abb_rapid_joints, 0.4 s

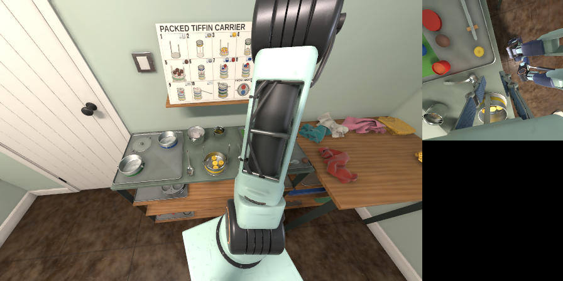R joints 20 22 -26 130 26 37 38, 300 -218 91, 3 12 -99, -96 26 0, 41. Torso joints 354. Base. Head -20 48. Camera -6 108 688, 63 -23 -74, -34 -94 0
MoveAbsJ [20.4,22.2,-26.2,129.7,26.4,36.8,38.0], vmax, fine, tool0;
g_MoveTo 40.7;
Set_torso [353.9];
Set_base [0.0,0.0,0.0];
Set_head [-20.0,48.0];

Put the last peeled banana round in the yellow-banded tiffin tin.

MoveAbsJ [32.0,30.6,-24.6,117.6,30.4,46.1,27.8], vmax, fine, tool0;
Set_base [-0.1,0.0,0.0];
